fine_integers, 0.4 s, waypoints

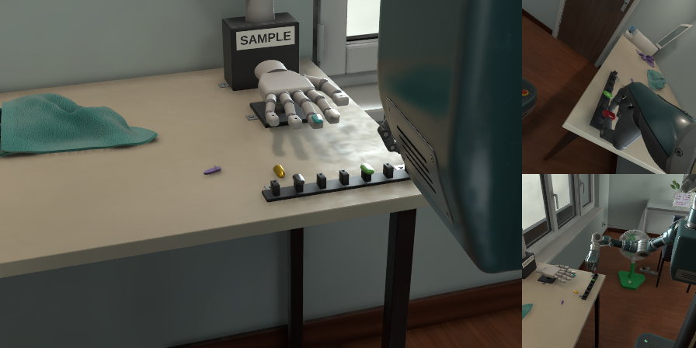R 533 -76 30, -9 19 -98, -11 97 19, 5, tips 18 32 106, 18 60 107, 7 44 67, -10 42 60, -22 40 55. Base. Camera -444 300 534, 88 -15 -46, -17 -98 -2
53315,-7616,3002,1842,-30442,-2932,488,1765,3200,10589,1810,6017,10747,659,4357,6746,-966,4166,5987,-2172,4020,5456,0,0,0

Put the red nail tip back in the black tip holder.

52159,-7793,2403,1233,-29783,-3429,224,1766,3300,10572,1838,5752,10577,659,4360,6761,-969,4179,5976,-2151,4019,5469,-1,7,1
